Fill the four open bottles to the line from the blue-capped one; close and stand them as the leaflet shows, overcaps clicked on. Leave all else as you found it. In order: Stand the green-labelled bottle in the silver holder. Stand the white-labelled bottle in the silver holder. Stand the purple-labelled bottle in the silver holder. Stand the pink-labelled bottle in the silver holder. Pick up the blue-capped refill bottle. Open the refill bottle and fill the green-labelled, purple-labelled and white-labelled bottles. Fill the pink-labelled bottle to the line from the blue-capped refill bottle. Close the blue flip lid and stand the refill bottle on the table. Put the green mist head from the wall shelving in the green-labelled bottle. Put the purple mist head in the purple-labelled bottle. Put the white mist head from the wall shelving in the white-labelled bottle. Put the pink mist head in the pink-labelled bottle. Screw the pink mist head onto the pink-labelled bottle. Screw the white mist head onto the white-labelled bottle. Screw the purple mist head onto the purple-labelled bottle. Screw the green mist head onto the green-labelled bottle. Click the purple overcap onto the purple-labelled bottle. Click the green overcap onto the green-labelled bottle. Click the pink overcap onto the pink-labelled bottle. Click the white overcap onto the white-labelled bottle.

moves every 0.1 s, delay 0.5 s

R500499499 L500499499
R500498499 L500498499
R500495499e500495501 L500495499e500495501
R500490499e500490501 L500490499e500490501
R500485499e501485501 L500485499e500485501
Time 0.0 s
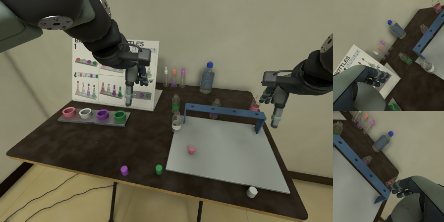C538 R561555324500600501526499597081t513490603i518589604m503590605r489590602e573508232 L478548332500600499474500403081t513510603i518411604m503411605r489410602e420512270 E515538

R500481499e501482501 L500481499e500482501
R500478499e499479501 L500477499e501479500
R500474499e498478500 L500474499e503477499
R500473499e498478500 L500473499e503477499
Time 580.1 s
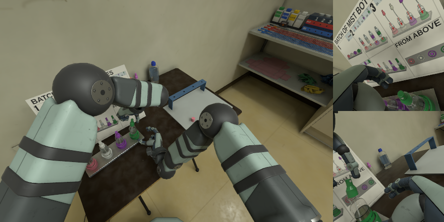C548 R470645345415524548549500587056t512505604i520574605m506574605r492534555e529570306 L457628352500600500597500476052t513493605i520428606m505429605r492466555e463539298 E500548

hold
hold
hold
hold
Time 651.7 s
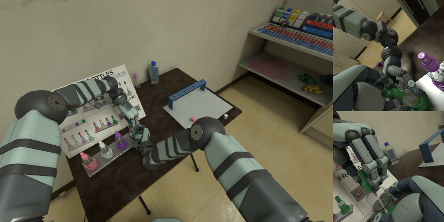C548 R456650355416524548549500587025t514518605i520555606m505556605r492537547e524581304 L456638354501600499418501558013t513476604i520448605m505452605r492464547e427560306 E500548

L501499499500523501500
L501499499501523501500
L501498499501523501500e520515504
L501498499501523501500
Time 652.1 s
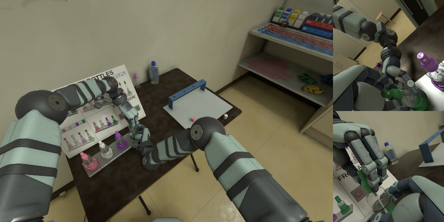C548 R456650355416524548549500587025t514518605i520555606m506556605r492537547e524581304 L456638354501600499420501561013t512475604i520449605m504452605r492464547e428561306 E500548

L501499498501523501500
L501499499501518501500t501479492i498511496m500508496
Lt502477491i498513496m500509496
hold
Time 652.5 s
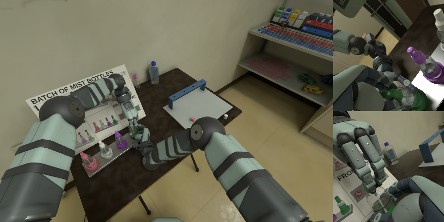C548 R456650355416524548549500587025t514518605i520556606m505556605r492537547e524581304 L456638354500600499444501583012t512475604i520449605m504452605r492464547e435568308 E500548

hold
hold
hold
L500498498501509500500
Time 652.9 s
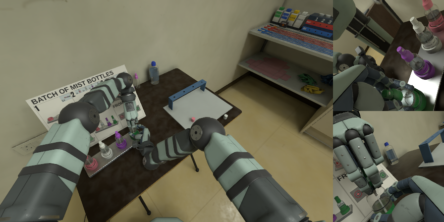C548 R456650355416524548550500587025t515518605i520556606m505556605r492537547e524582304 L456638354500600499475501597013t512476604i519448605m504452605r492464547e443574309 E500548

L500498498501519500500
L501499499501523501500
L501499499501523501500
Rt501528490i498488496 L501498498501523500500
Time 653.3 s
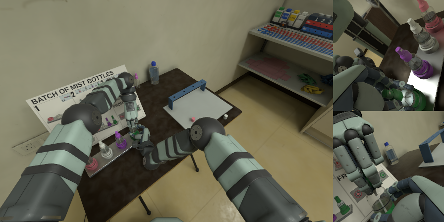C548 R456650355416524548549500587025t515518605i520556606m505556605r492537547e524582304 L456638354499600499475501597013t512475604i519448605m504452605r492464547e443574309 E500548

Rt501526492i498489497m499491497 L501498498501523500500
Rt500524493i498490497m499492498 L501499498501523500500
Rt501527491i498487496m499490496 L501499498501522500500
Rt501529489i498486495m500488495 L501498499501513500500
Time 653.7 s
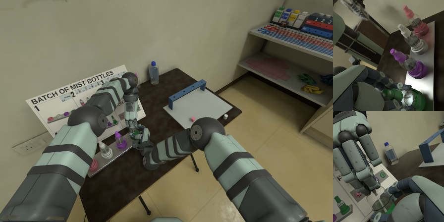C548 R456650355416524548549500587025t515518605i521556606m505556605r492537547e524582304 L456638354499600499497501600013t512475604i519448605m504452605r492464547e447577308 E500548

L501498499
Rm500488496
Rt501529490
hold
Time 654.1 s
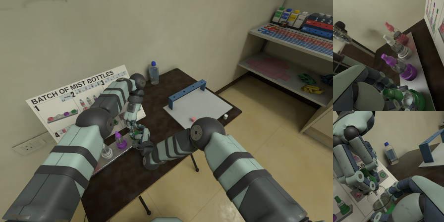C548 R456650355416524548549500587025t515519605i520557606m505556605r492537547e524582304 L456638354499600500532501595013t512475604i519448605m504452605r492464547e450577308 E500548

hold
hold
hold
hold
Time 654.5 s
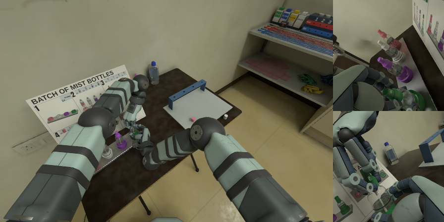C548 R456650355416524548549500587025t515519605i520557606m506556605r492537547e524582304 L456638354499600500543501590013t512475604i519449605m504452605r492464547e452577308 E500548

hold
Lt503476491i498514495m500508497
hold
hold
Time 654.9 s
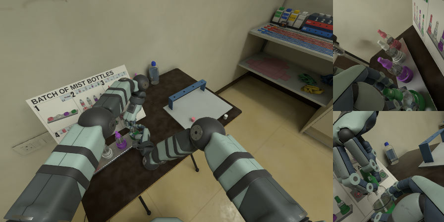C548 R456650355416524548549500587025t515519605i520557606m506556605r492537547e524582304 L456638354499600500543501590013t512475604i519449605m504452605r492464547e451577308 E500548

hold
hold
hold
hold
